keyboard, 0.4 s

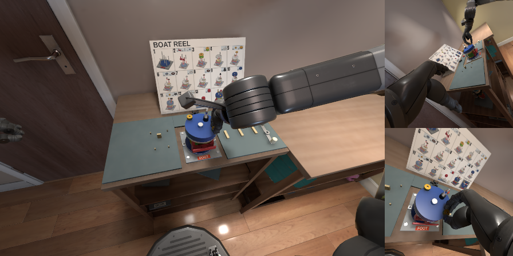R 86 330 288, -4 100 4, 13 -4 99, 10, tips 14 35 124, 24 61 125, 6 59 125, -10 43 56, -22 42 51. L -406 273 146, 39 87 31, -68 50 -53, 96, tips 15 12 123, 21 -106 124, 4 -106 125, -13 -107 122, -28 -104 102. Base. Head -13 40. Camera 460, 3 76 65, 100 -4 0

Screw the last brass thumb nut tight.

R> a1 w1 k1 e44 j2 x10 thumb 1 0 0 L> a1
